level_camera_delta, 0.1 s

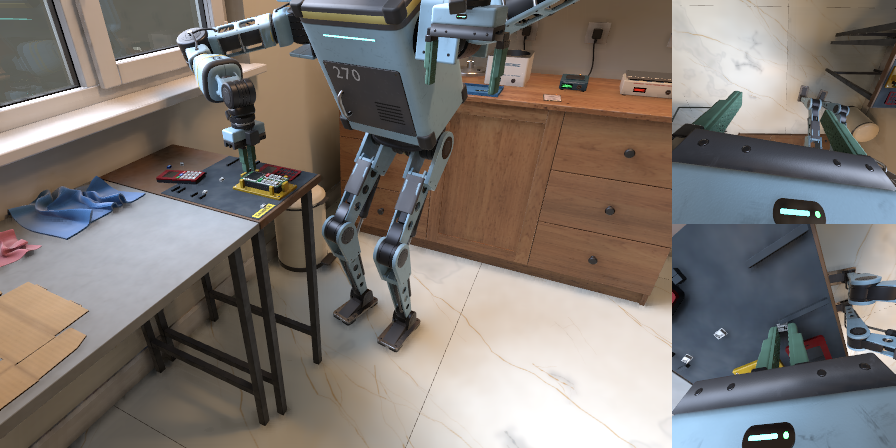R -263 510 1165, 0 100 0, 66 0 75, 13. L 214 194 790, 0 100 0, -76 0 65, 110. Base. Camera 1288, -1 52 85, 100 3 0

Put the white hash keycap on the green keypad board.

R502500497500500500497 L500500500 B500500500
